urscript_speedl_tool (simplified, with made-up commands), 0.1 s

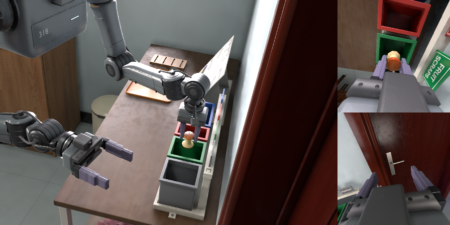R -70 629 615, 90 4 -44, -44 0 -90, 94. L 144 818 980, -1 100 1, 98 1 -22, 39. Base. Camera 1797, 5 59 80, 100 -9 0

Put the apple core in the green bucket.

right: speedl(in_tool([0.000, 0.000, 0.000, 0.00, 0.00, 0.00]), a=5)
right: rq_move(0)
left: speedl(in_tool([-0.001, 0.006, 0.226, 0.00, 0.00, 0.00]), a=5)
left: rq_move(175)
set_base([0.000, 0.000, 0.00])
